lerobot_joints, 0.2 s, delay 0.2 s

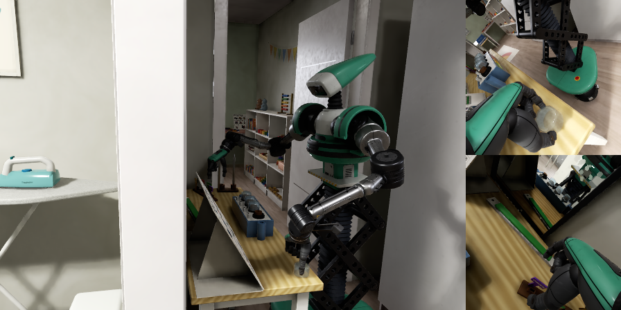R joints 22 52 -16 110 53 -70 8, 506 -277 145, 0 1 -100, 95 32 0, 49, tips 14 3 124, 15 90 126, 6 44 74, -10 40 66, -22 39 59. L joints 44 69 -57 68 112 -90 -125, 373 448 27, 0 0 -100, 42 91 0, 27, tips 15 -17 124, 16 -74 125, 6 -44 71, -10 -40 63, -21 -39 57. Torso joints 290. Base. Camera 826 1310 549, -24 -95 -18, -97 24 3
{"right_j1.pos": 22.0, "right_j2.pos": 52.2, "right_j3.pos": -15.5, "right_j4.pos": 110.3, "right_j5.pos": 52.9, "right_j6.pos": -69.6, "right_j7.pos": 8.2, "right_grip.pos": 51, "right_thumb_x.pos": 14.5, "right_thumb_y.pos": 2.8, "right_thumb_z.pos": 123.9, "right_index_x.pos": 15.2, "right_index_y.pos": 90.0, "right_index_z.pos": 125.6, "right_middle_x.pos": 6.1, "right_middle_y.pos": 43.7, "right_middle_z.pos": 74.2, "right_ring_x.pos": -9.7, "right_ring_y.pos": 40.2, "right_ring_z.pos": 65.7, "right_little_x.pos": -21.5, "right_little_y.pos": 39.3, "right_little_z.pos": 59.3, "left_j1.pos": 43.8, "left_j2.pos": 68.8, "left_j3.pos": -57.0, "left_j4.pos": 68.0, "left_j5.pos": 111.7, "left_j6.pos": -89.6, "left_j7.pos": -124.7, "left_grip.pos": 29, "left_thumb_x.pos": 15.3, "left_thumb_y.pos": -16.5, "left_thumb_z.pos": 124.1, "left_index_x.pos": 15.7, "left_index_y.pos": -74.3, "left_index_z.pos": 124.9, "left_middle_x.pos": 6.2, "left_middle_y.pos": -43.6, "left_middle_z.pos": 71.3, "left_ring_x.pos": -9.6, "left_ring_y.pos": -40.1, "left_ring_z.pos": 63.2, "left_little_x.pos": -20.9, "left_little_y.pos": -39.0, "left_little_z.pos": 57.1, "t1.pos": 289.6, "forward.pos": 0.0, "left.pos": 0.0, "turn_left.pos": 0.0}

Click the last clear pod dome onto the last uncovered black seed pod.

{"right_j1.pos": 22.8, "right_j2.pos": 51.2, "right_j3.pos": -15.8, "right_j4.pos": 103.8, "right_j5.pos": 49.8, "right_j6.pos": -67.2, "right_j7.pos": 8.6, "right_grip.pos": 51, "right_thumb_x.pos": 14.6, "right_thumb_y.pos": 2.9, "right_thumb_z.pos": 123.9, "right_index_x.pos": 15.1, "right_index_y.pos": 89.5, "right_index_z.pos": 125.5, "right_middle_x.pos": 6.1, "right_middle_y.pos": 43.7, "right_middle_z.pos": 74.3, "right_ring_x.pos": -9.8, "right_ring_y.pos": 39.9, "right_ring_z.pos": 65.4, "right_little_x.pos": -21.4, "right_little_y.pos": 39.0, "right_little_z.pos": 59.3, "left_j1.pos": 43.8, "left_j2.pos": 68.8, "left_j3.pos": -57.0, "left_j4.pos": 68.0, "left_j5.pos": 111.7, "left_j6.pos": -89.6, "left_j7.pos": -124.7, "left_grip.pos": 13, "left_thumb_x.pos": 16.3, "left_thumb_y.pos": -34.4, "left_thumb_z.pos": 121.1, "left_index_x.pos": 16.7, "left_index_y.pos": -58.5, "left_index_z.pos": 122.0, "left_middle_x.pos": 6.2, "left_middle_y.pos": -43.6, "left_middle_z.pos": 66.6, "left_ring_x.pos": -9.5, "left_ring_y.pos": -40.1, "left_ring_z.pos": 58.6, "left_little_x.pos": -20.0, "left_little_y.pos": -40.0, "left_little_z.pos": 54.4, "t1.pos": 289.6, "forward.pos": 0.0, "left.pos": -0.1, "turn_left.pos": 0.0}
